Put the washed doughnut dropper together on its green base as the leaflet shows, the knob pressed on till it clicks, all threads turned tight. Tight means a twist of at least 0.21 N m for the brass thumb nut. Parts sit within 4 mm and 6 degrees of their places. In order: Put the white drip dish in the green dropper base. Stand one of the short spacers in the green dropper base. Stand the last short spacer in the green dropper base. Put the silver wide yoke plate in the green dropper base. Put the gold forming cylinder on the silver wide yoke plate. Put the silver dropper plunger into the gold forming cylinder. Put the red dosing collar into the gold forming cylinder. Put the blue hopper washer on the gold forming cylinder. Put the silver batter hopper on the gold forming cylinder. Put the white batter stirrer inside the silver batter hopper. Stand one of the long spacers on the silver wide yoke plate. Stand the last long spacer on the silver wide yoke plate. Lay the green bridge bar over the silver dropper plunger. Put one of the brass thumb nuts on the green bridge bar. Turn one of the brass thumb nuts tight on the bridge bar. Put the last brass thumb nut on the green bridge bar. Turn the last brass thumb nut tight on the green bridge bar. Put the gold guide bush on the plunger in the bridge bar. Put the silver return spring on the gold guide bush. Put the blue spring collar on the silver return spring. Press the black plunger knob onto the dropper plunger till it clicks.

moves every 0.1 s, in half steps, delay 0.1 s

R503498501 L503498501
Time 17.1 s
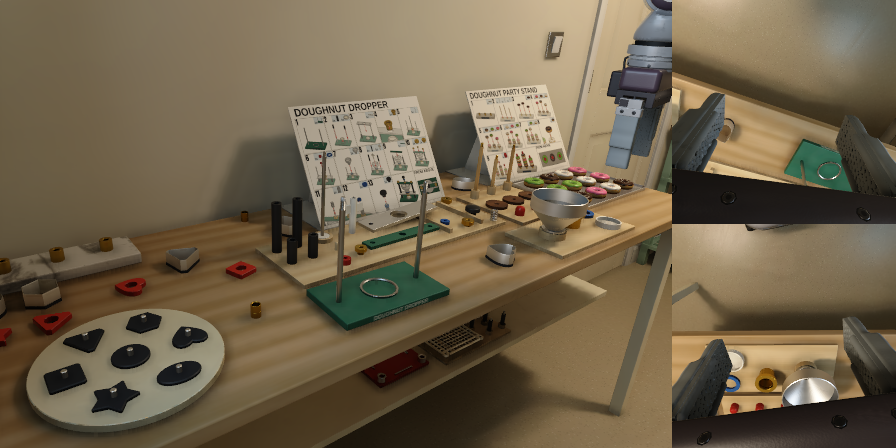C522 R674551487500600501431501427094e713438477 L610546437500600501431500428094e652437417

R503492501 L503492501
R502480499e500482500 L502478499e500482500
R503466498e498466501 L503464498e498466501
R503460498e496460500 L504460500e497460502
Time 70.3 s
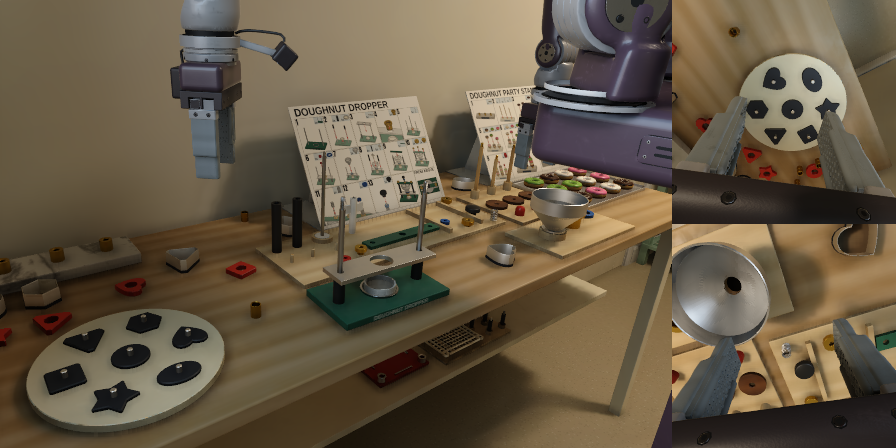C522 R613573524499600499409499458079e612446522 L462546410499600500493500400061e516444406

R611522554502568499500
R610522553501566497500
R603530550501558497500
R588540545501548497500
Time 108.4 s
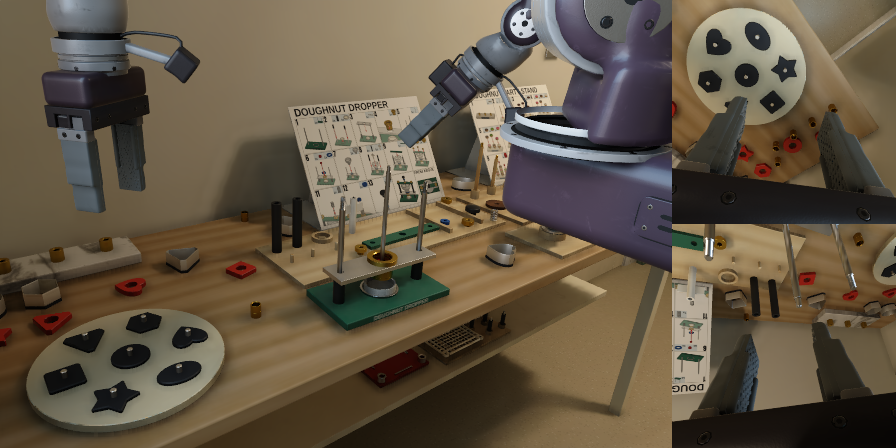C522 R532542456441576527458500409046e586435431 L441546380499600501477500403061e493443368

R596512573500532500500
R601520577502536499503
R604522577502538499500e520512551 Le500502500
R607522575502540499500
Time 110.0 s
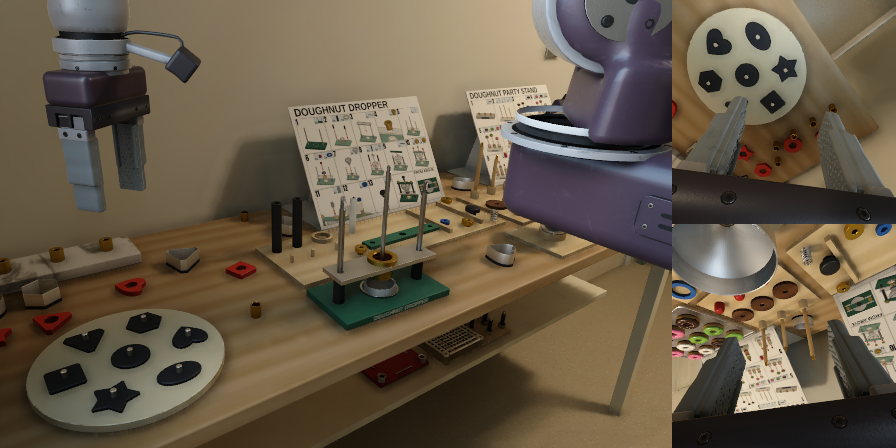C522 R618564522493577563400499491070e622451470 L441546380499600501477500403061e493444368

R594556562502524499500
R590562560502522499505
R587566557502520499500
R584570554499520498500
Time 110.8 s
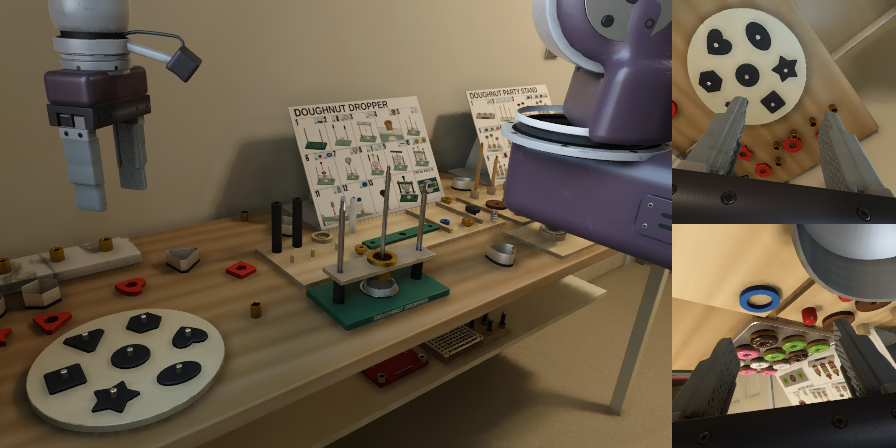C522 R654592549512577563402500519079e641483485 L441546381499600501477500403061e493444368

R538538528502506499500
R522528521500504500500
R509514511
hold
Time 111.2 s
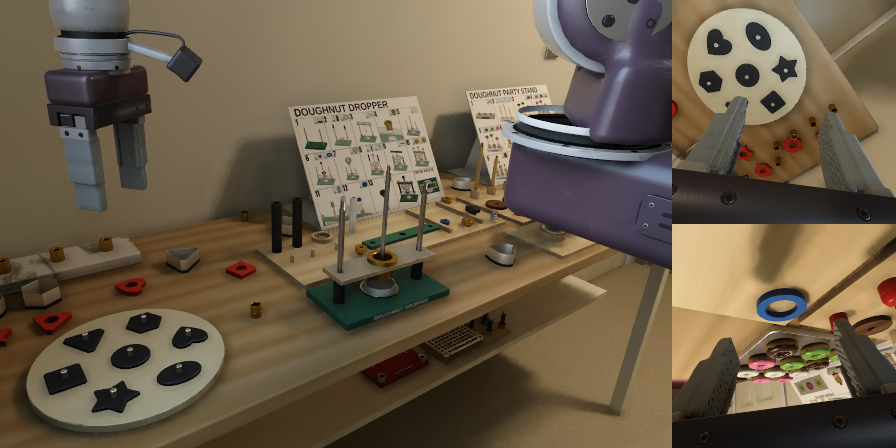C522 R662600556514577562403500523079e645496486 L441546381499600501477500403061e493444368

hold
hold
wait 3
R499500498
hold
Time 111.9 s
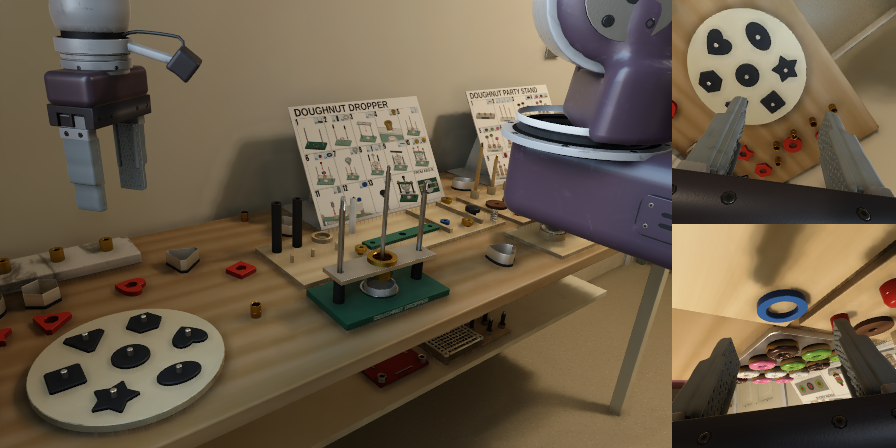C522 R662600556515577562403500523079e645497486 L441546381499600501477500403061e493444368

hold
hold
R506516513502500499491
R509534530
R509540534
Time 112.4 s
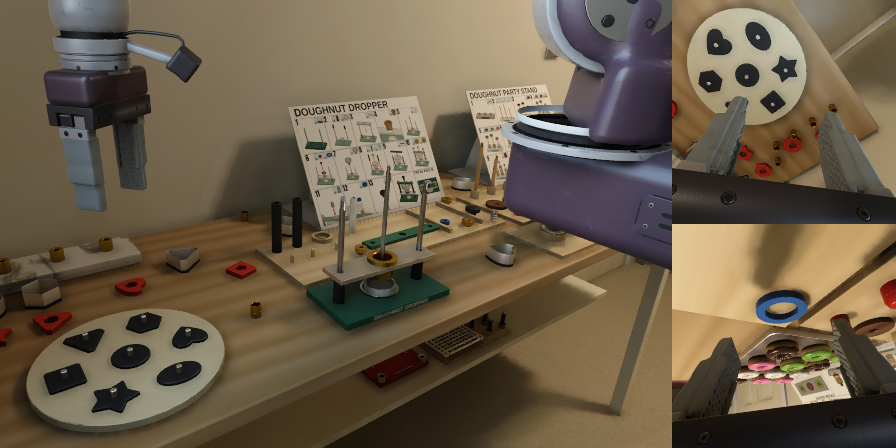C522 R662602557515577562403500523070e645499486 L441546380499600501477500403061e493444368

R510536531
R506528522
R506518513
R503506505
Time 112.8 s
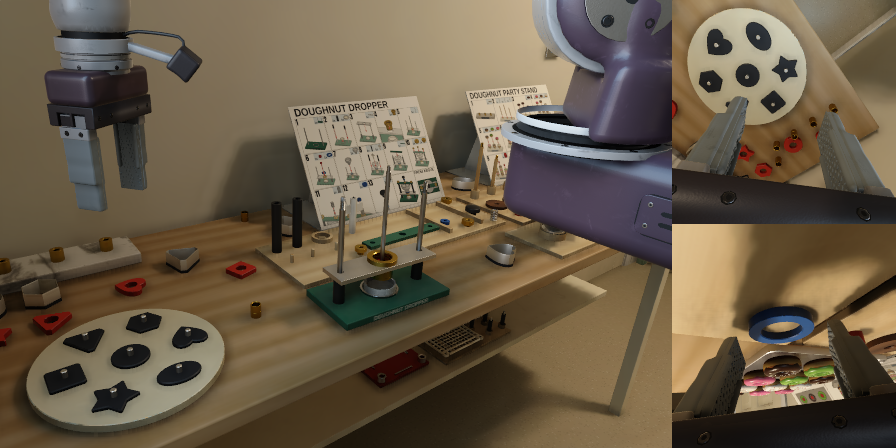C522 R664610564515577562403500523070e645513485 L441546381499600500477500403061e493444368

hold
R500498500
hold
R501498497500500500476
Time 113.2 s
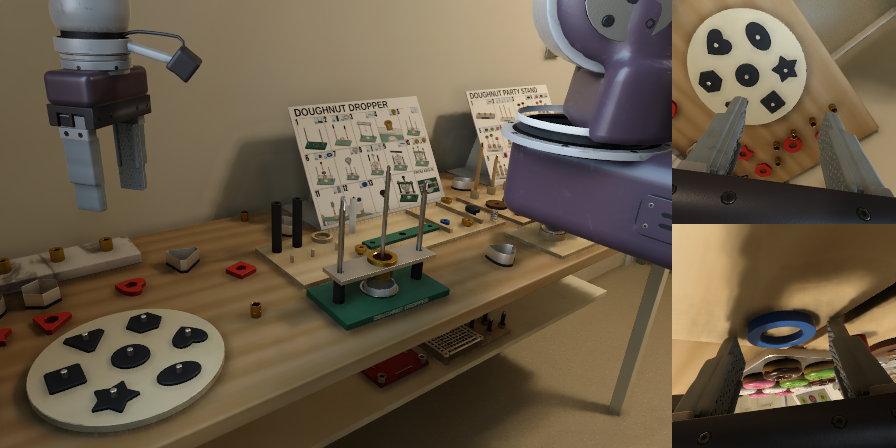C522 R664611565515577562403500523070e645515485 L441546381499600501477500403061e493444368

hold
hold
hold
hold
R500498500500500500496
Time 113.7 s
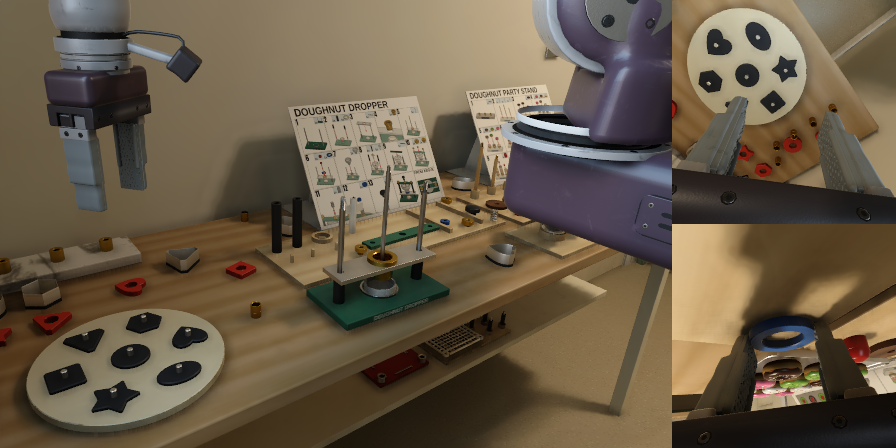C522 R664611565515577562403500523050e645515485 L441546381499600501477500403061e493444368

hold
hold
hold
R501476497
R501450497
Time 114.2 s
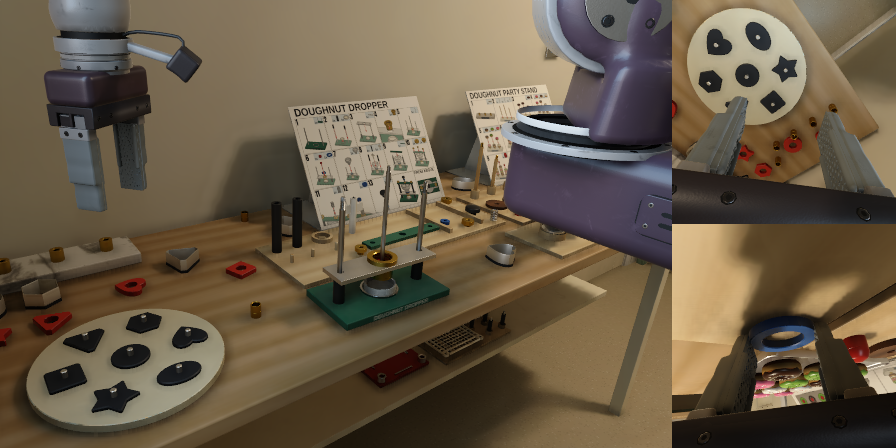C522 R664611565515577562403500523049e645515485 L441546381499600501477500403061e493444368

R501422497
R501402497
R502388499
R499384498
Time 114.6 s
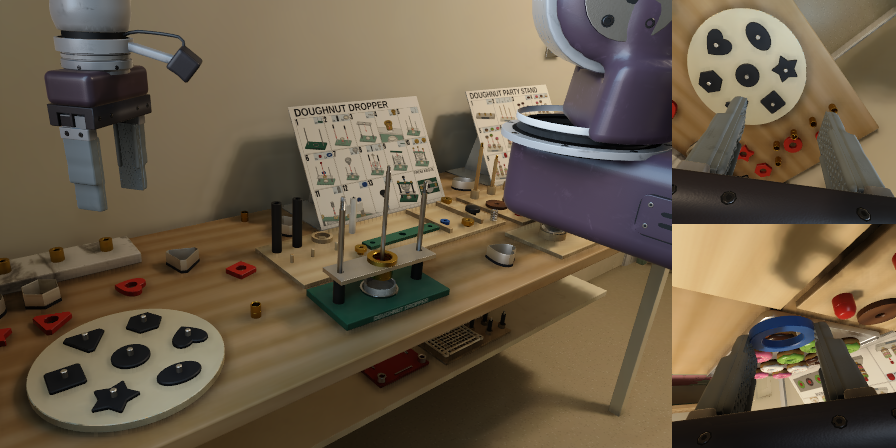C522 R664596565515576563403500523049e645498487 L441546381498600500477500403061e493444368

R481390493498496501500
R460402485498492501500
R429428473500488500500
R405456464500484500500
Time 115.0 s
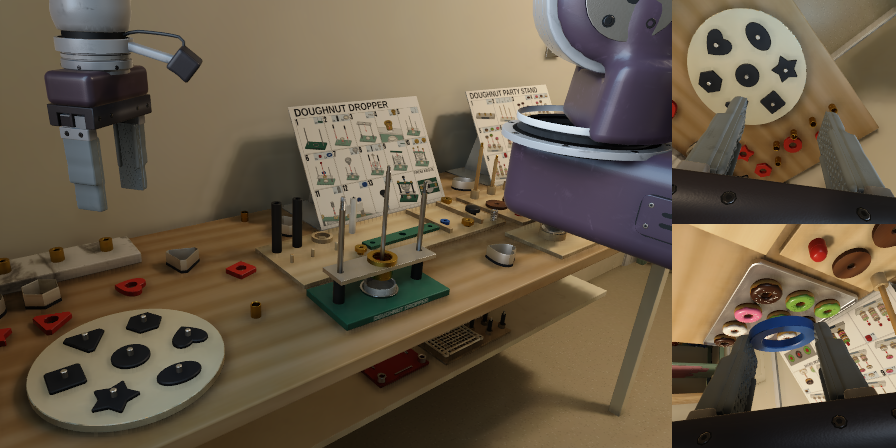C522 R659573563513577563402500520049e643475484 L441546381498600500477500403061e493444368

R392474461498480501500
R388480458499478503500
R388482458501478502500
R385484458500476500500e445468491 Le500502500
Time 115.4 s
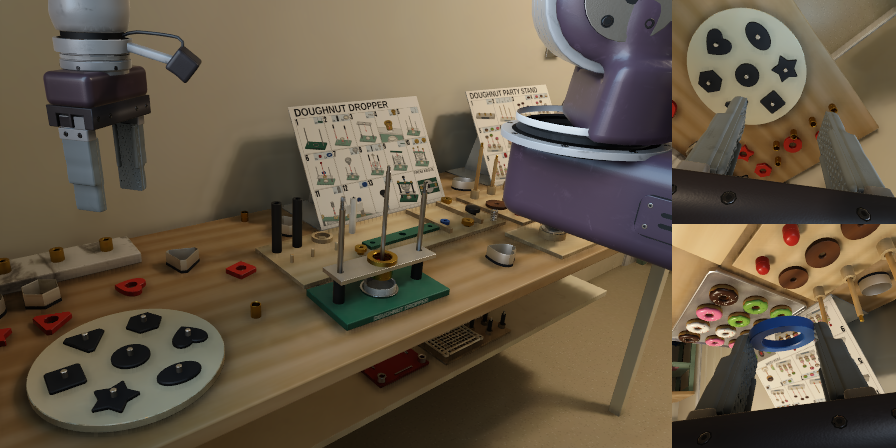C522 R637566555505577564400500507049e632464481 L441546381499600500477500403061e493444368

R385484458498474501500
R387482457498474501500
R387482454499474503500
R390484450501474502500
